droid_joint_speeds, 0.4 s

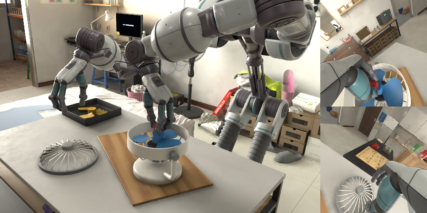R joints 72 42 -33 103 43 -84 28, 804 -262 201, 1 0 -100, 99 11 1, 62, tips 21 17 153, 34 99 155, 9 99 154. L joints 132 18 -117 102 92 -102 166, 669 53 185, 0 1 -100, -5 -100 -1, 16, tips 21 -38 152, 33 -75 154, 9 -74 154. Torso joints 448. Camera 1283 684 586, -66 -66 -36, -72 70 3

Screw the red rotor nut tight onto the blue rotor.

[0.00, 0.00, 0.00, -0.01, 0.00, 0.00, 0.00, 0.48, 0.000, 0.000, 0.000, 0.000, 0.000, 0.000, 0.000, 0.000, 0.000, -0.02, 0.00, -0.01, -0.01, -0.01, 0.01, 0.00, 0.99, 0.000, 0.000, 0.000, 0.000, 0.000, 0.000, 0.000, 0.000, 0.000, 0.000]
